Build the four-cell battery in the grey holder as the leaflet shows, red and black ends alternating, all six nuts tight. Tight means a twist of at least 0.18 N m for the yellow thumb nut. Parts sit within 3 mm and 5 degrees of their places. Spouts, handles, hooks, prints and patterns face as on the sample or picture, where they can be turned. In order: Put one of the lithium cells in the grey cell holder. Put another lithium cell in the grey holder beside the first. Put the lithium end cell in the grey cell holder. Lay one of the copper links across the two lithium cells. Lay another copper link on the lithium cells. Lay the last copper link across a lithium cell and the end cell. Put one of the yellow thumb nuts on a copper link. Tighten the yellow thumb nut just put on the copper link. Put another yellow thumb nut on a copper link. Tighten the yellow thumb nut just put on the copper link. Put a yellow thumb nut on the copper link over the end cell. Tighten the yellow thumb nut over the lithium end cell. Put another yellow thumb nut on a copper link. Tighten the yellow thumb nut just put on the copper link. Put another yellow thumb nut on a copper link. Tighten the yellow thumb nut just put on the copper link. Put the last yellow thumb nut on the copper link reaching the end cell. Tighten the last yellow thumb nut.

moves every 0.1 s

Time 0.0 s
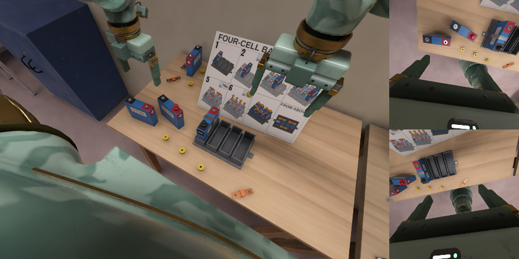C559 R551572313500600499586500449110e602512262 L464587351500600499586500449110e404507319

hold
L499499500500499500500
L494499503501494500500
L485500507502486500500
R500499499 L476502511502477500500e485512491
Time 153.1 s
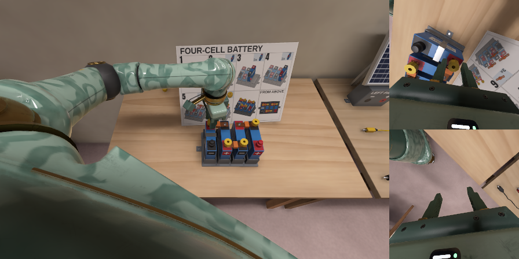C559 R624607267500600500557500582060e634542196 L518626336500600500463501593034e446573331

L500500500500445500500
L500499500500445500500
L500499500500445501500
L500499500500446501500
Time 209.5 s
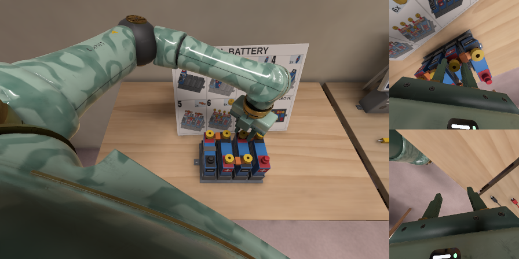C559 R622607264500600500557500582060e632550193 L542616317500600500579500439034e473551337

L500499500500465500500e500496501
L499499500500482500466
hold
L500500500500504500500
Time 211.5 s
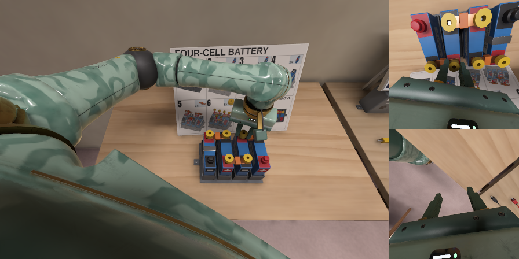C558 R622607264500600500557500582060e632550193 L542616317500600500409500542024e471565333

L499500500501556500500
L499500500501556499500
L499500500501556499500e499511494
L499500500501556500500
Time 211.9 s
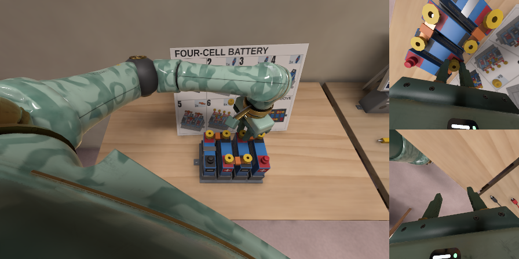C559 R622607264500600500557500582060e632550193 L542616318500600500471500596024e471569331

L499500500501556499500
L499500500500555499500e500512494
L499500499500556500500
L499500499500552499500
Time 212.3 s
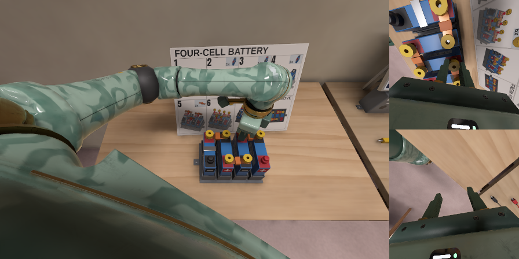C559 R622607264500600500557500582060e632550193 L542616318500600500551500586024e471573328

L499500499500533499500
hold
hold
hold
L499499500500500500500
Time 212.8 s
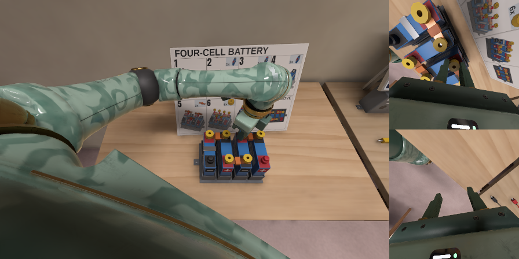C559 R622607264500600500557500582060e632550193 L542616318500600500567500575024e471574328

hold
hold
hold
L499500499500498500510
L499500499500493499500
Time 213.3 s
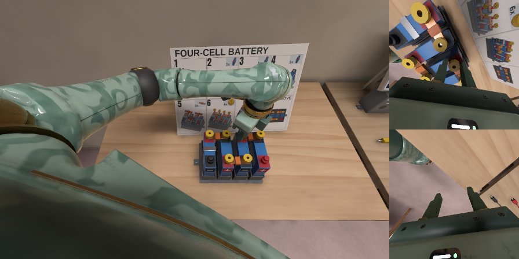C558 R622607264500600500557500582060e632550193 L542616318500600500566500576034e472574328

L499500499500475499500
L500499499500456500500
L500499500500447500500
L500499500500446500500
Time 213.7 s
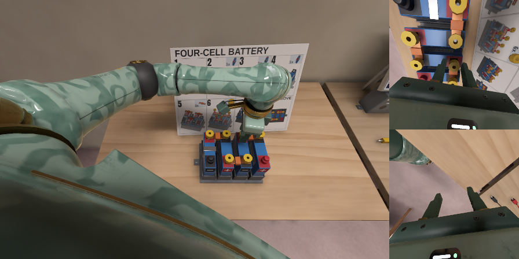C558 R622607264500600500557500582060e632550193 L542616318500600501507499600034e471571330

L500499500500446499500e500493504
L500499500500446499500
L500500499500446500500
L500500500500446500500
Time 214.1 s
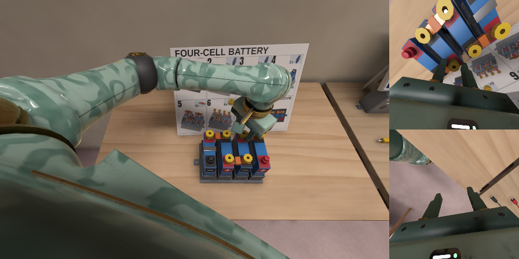C559 R622607264500600500557500582060e632550193 L542616317500600501433500574034e471567332

L500499500500445500500
L499499500500445499500e500493503
L499499500500446499500
L500500500499449500500
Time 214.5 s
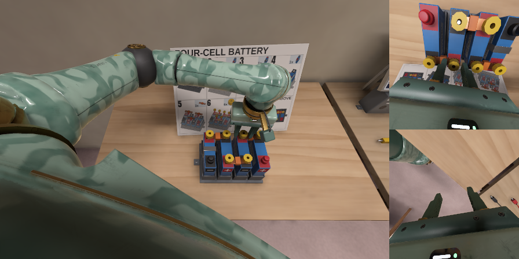C558 R622607264500600500557500582060e632550193 L542616318501600501400501502034e471563333

L500500499499465500500
L500499499500483500466
hold
L499499500500503500500
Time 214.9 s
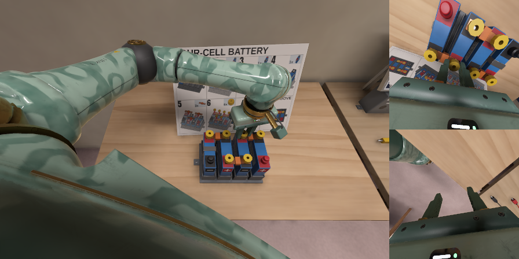C559 R622607264500600500557500582060e632550193 L542616317501600500402501479024e471561334

L499499500500519500500
L499499500500535500500
L499499500500543500500
L499499500500545500500e500510496
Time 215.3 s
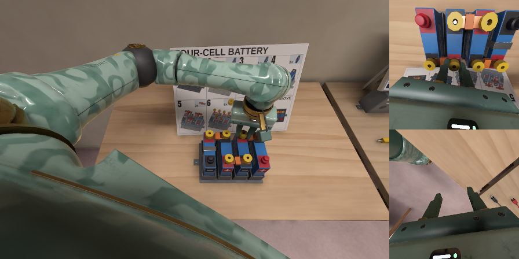C559 R622607264500600500557500582060e632550193 L542616317501600500404501529024e471563333

L499500500500545500500
L499500500500544500500
L499500500501544500500
L499500499501544500500
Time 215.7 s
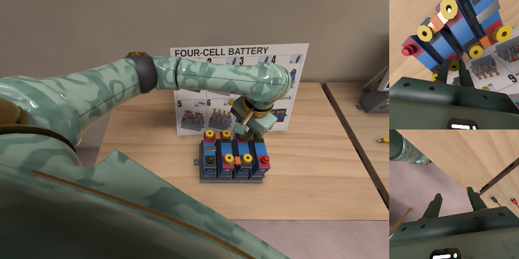C559 R622607264500600500557500582060e632550193 L542616318501600500443500582024e471567332

L499500499500540500500
L499500499501536500500e500508496
L499500500501535500500
L499500500501534500500
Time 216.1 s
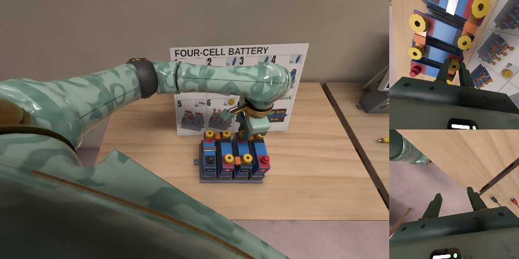C558 R622607264500600500557500582060e632550193 L542616318501600500492500600024e471570330

L499500500501526500500
L499500500500496500500
hold
hold
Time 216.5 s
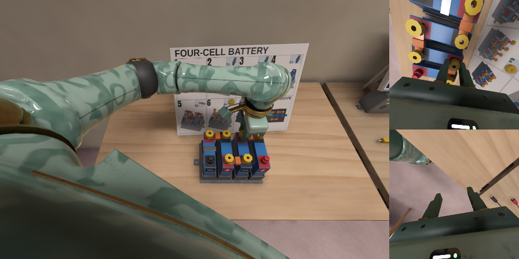C558 R622607264500600500557500582060e632550193 L542616318501600500496500600024e471570330

hold
hold
L500500500500498500511
hold
hold
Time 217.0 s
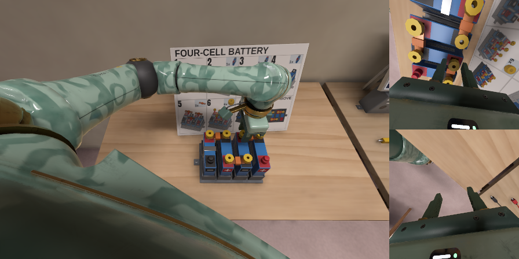C558 R622606264500600500557500582060e632550193 L542616318501600500495500600035e471570330

hold
L499498499
L499491499
L498482499500500500535
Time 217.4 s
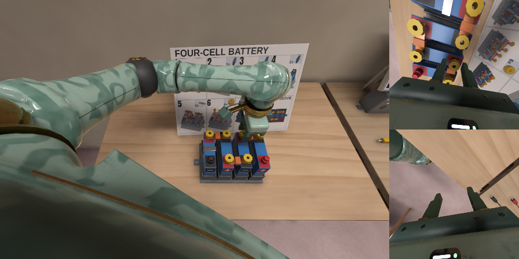C558 R622606264500600500557500582060e632550193 L542614317501600500494500600035e471569331

L491473498
L481468497
L473467496
L470468495500500501500
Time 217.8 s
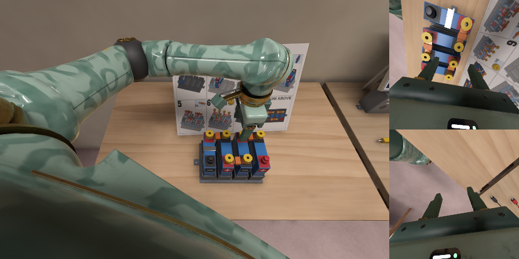C558 R622607264500600500557500582060e632550193 L535602316501600500495500600070e466559336

L475476495
L483484496
L492492498
L497497499
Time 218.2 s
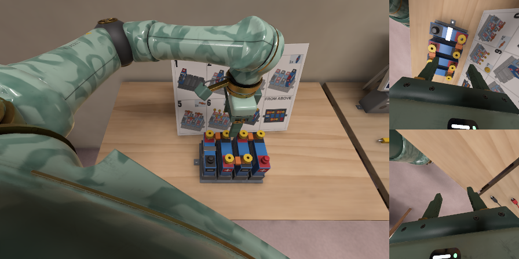C558 R622606264500600500557500582060e632550193 L528595315500600500495500600070e460553339

hold
hold
hold
hold
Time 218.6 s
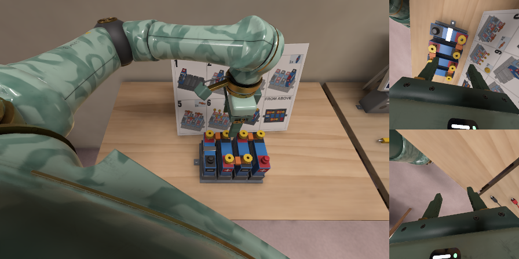C558 R622606264500600500557500582060e632550193 L527595315500600500495500600070e460552339

hold
hold
hold
hold
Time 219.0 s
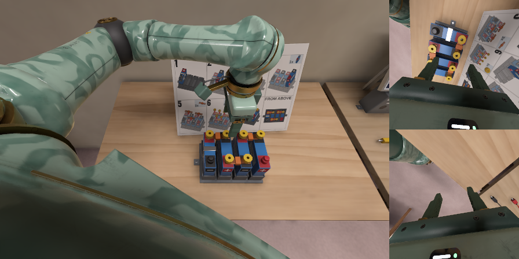C558 R622606264500600500557500582060e632550193 L527595315500600500495500600070e460552339

done
